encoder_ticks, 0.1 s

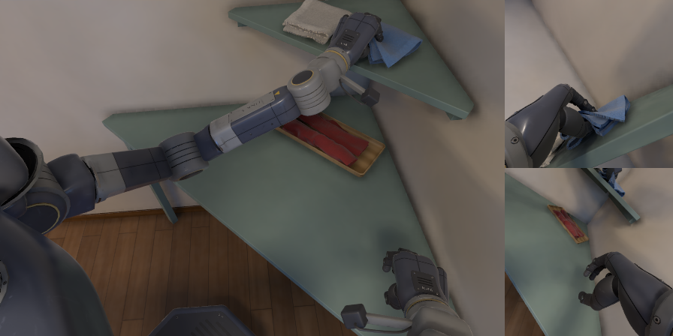R joints 90 51 -69 123 69 -78 -7, 417 -277 192, 16 7 -99, 89 42 17, 32, tips 15 23 125, 23 70 125, 6 70 125, -10 40 66, -21 39 59. L joints -6 64 -34 58 -41 -41 63, 787 15 382, 88 3 -48, -48 -2 -88, 4, tips 13 -29 126, 26 -47 125, 9 -50 126, -10 -43 56, -22 -42 51. Torso joints 552. Base. Camera 147 -219 776, 42 42 -81, 66 -75 -5
3070,2632,1257,3448,2828,1160,1972,32,15,23,125,23,70,125,6,70,125,-10,40,66,-21,39,59,1982,2779,1656,2712,1584,1581,2768,4,13,-29,126,26,-47,125,9,-50,126,-10,-43,56,-22,-42,51,552,0,0,2048

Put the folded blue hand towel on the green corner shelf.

3070,2632,1257,3448,2828,1160,1972,32,15,24,124,23,70,125,6,70,125,-10,41,65,-21,39,59,1979,2791,1660,2693,1596,1586,2762,0,17,-59,116,21,-38,121,5,-39,120,-11,-42,56,-22,-42,51,552,0,0,2048
